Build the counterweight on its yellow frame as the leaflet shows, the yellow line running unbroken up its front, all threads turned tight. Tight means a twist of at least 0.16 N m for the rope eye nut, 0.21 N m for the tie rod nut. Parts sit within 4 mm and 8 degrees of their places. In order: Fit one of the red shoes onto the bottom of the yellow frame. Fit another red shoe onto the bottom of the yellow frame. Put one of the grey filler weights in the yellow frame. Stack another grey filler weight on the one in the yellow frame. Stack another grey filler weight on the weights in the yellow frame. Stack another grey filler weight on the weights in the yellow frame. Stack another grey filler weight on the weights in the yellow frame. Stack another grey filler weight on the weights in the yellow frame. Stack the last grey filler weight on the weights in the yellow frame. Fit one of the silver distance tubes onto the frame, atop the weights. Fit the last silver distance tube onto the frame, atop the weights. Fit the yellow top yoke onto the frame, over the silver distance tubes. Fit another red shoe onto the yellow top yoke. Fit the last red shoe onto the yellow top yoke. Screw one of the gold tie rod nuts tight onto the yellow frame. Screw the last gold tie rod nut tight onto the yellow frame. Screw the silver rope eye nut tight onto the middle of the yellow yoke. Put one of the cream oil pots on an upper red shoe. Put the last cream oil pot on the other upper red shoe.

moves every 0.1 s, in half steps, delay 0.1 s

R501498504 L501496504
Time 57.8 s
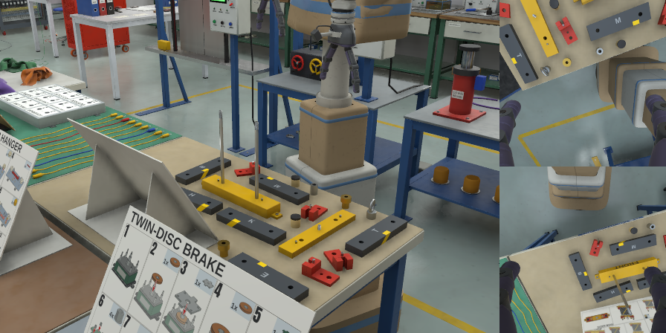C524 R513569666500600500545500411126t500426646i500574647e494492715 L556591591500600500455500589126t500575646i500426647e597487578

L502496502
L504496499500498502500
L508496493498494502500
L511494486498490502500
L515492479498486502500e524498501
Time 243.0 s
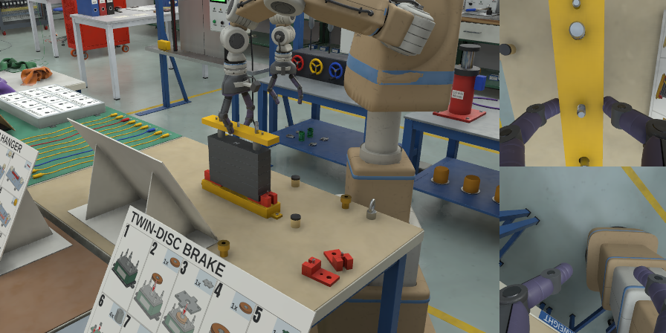C524 R527642718500600500600500495064t500481646i500562647e553545756 L489622592503600498430500429037t500526646i500472647e520530555

Lt500492498i500513497
Lt500501500i500499500
L502500498t500503500i500497500
Lt500505500i500495500
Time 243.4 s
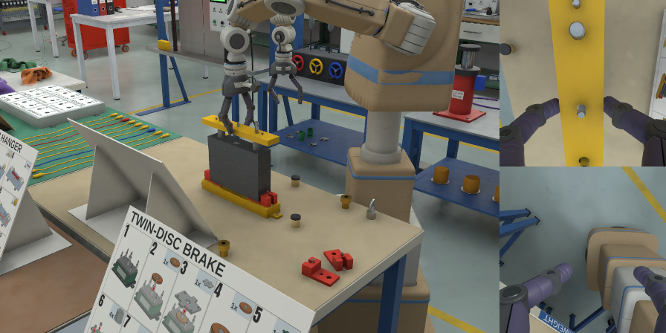C524 R527642718500600500600500495064t500481646i500562647e552545756 L489622592502600498430500429041t500528646i500470647e520530555

Lt500509500i500493500
Li500495500
Lt500504500
hold
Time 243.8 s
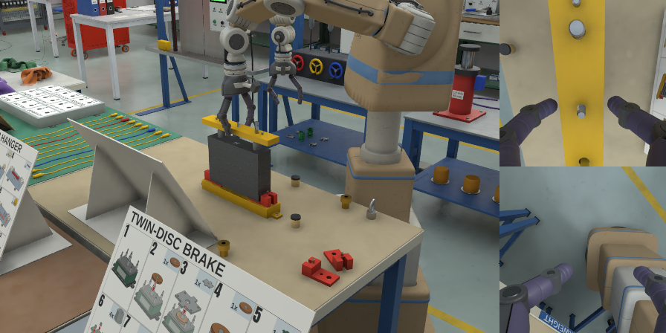C524 R527642718500600500600500495064t500481646i500562647e552545756 L489623592503600498430500429056t500536646i500464647e520530555

hold
L503494497
L503474497i500501500
L505452497
L513438488
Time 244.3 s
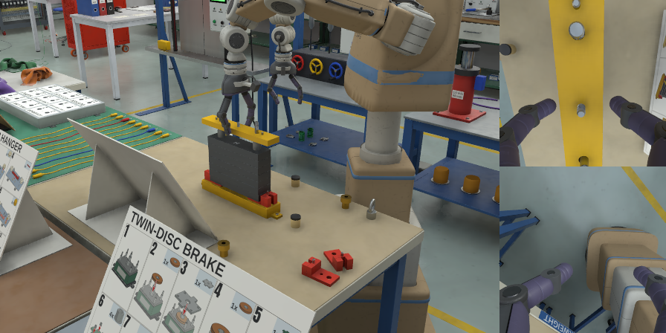C524 R527642718500600500600500495064t500481646i500562647e552545756 L489619592502600498430500429055t500536646i500464647e521527554

L523438476e521456480
L541450452
L556468428500498500500
L565492410
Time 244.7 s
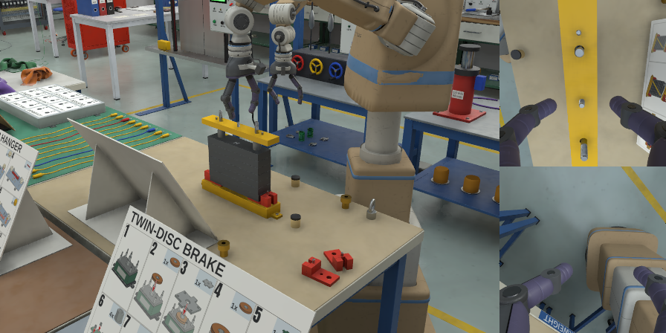C524 R527642719500600500600500495064t500481646i500562647e552545756 L495608585502600498430500429055t500536646i500465647e527519542

L567512400500498498500
L563528399500496498500
L559538398
L554544401500498500500e543532415
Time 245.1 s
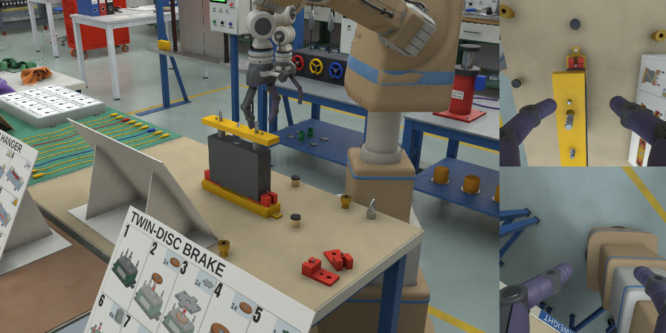C524 R527642718500600500600500495064t500481646i500562647e552545756 L508612565501600499431500427055t500536646i500465647e535523520

L550550400500498500500e548536418
L546554401500496500500
L543558403
L541562403498496500500
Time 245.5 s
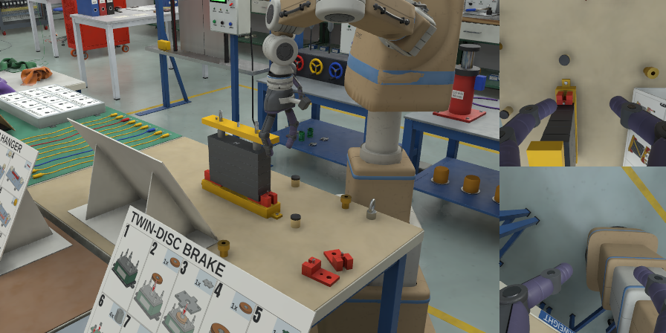C524 R527642718500600500600500495064t500481646i500562647e552545756 L518623544501600500433501426055t500536646i500465647e547532502

L539562404500496502500
L539566406e573572446
L534566407e573572454
L534568407498498502500e571566466
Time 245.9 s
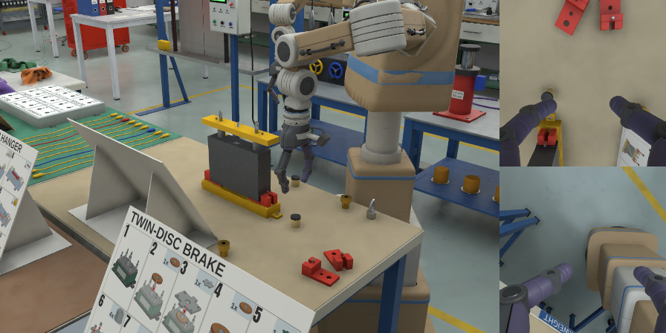C524 R527642718500600500600500495064t500481646i500562647e552545756 L526638524501600501434501425055t500536646i500465647e563547490

Re498502500 L534568407498496502500e567552475
L529564420
L525558430
L516548454
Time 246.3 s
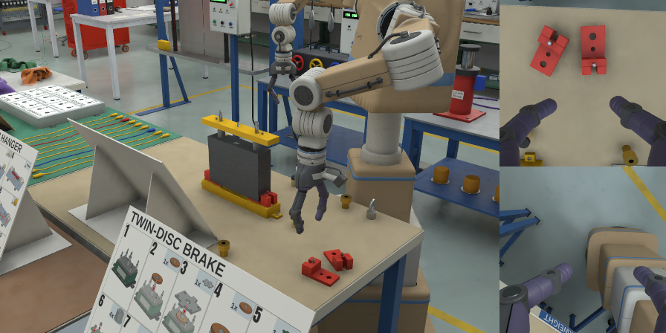C524 R527642718500600500600500495064t500481646i500562647e552545756 L532652505501600500435501424055t500536646i500465647e574555487

L509536477
L504520491
hold
hold
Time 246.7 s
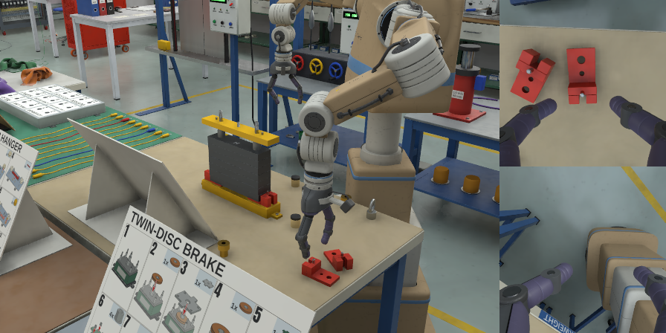C524 R527642718500600500600500495064t500481646i500562647e552545756 L534659500501600500435500424055t500536646i500465647e574556487

hold
hold
L502496502
L501496506
hold
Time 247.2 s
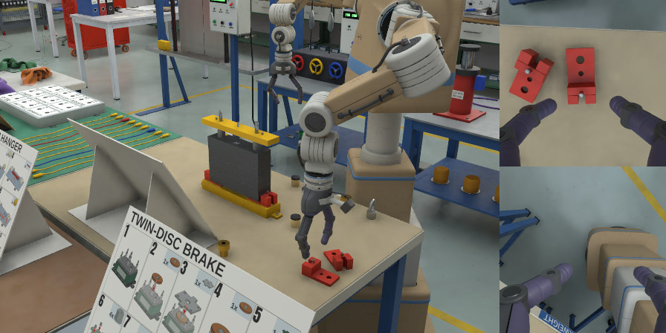C524 R527642718500600500600500495064t500481646i500562647e552545756 L534659500500600500435500424055t500536646i500465647e574556487

hold
hold
L502520502
L502544502
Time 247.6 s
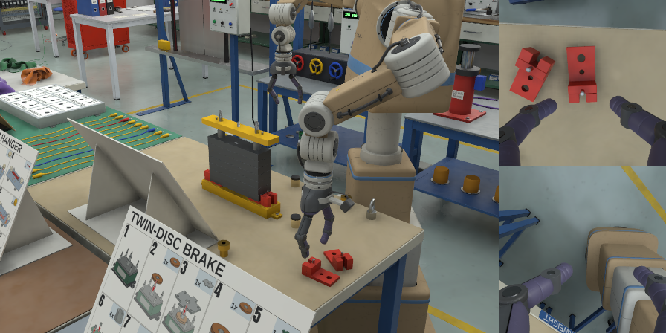C524 R527642718500600500600500495064t500481646i500562647e552545756 L533659501500600500435500424055t500536646i500465647e573556487

L502552500500500502500e471518510
L502542500e482520506
L504534501e489520506
L502524500
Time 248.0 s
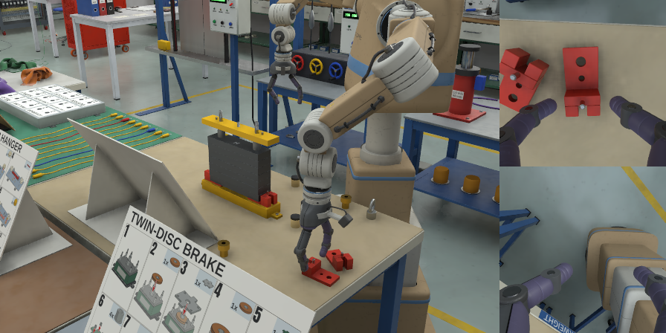C524 R527642718500600500600500495064t500481646i500562647e552545756 L534670501500600500435500424055t500536646i500465647e568560488

L502512500
L502502502
hold
hold
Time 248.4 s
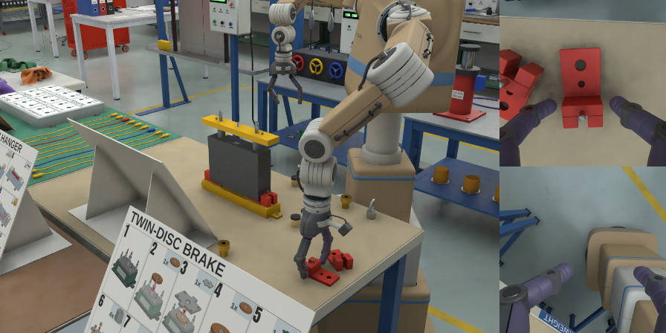C524 R527642718500600500600500495064t500481646i500562647e552545756 L533673501500600500435499424055t500536646i500465647e568561489

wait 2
Lt500495500i500505500
hold
Lt500495500i500505500
Lt500495500i500505500
